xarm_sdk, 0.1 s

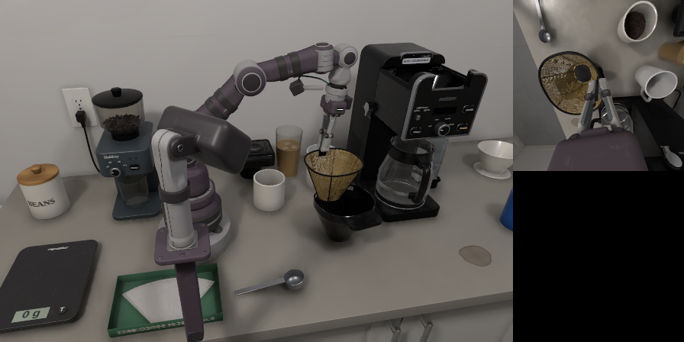R 300 -2 234, -12 -2 -99, -16 99 0, 3. Camera 32 -668 601, 15 84 -53, 98 -17 0
arm.set_servo_cartesian([300.0, -2.0, 234.1, -179.8, -7.3, -171.0])
arm.set_gripper_position(23)

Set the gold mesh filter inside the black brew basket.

arm.set_servo_cartesian([306.5, 0.1, 232.4, -179.9, -7.0, -170.8])
arm.set_gripper_position(0)
